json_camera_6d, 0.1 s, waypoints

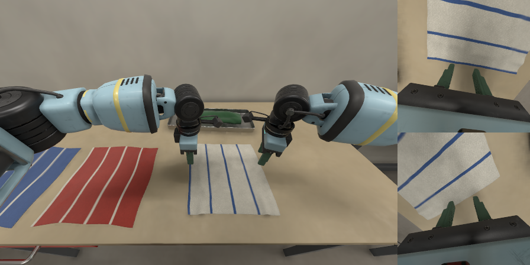R 219 81 460, 0 73 69, 33 -65 69, 44. L -28 78 466, 0 73 69, -1 69 -73, 44. Base. Head 0 43. Camera 1288, 0 -73 -68
{"right": {"position": [0.219, 0.081, 0.460], "rotation": [-0.945, -0.225, 0.237, 0.327, -0.650, 0.687], "gripper": 0.044}, "left": {"position": [-0.028, 0.078, 0.466], "rotation": [1.000, 0.010, -0.008, -0.013, 0.688, -0.726], "gripper": 0.044}, "base": [0.000, 0.000, 0.000], "head": [-0.001, 0.752]}

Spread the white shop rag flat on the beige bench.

{"right": {"position": [0.220, 0.091, 0.450], "rotation": [-0.981, -0.133, 0.138, 0.192, -0.674, 0.713], "gripper": 0.044}, "left": {"position": [-0.028, 0.084, 0.453], "rotation": [1.000, 0.010, -0.009, -0.013, 0.686, -0.727], "gripper": 0.044}, "base": [0.000, 0.000, 0.000], "head": [-0.001, 0.755]}
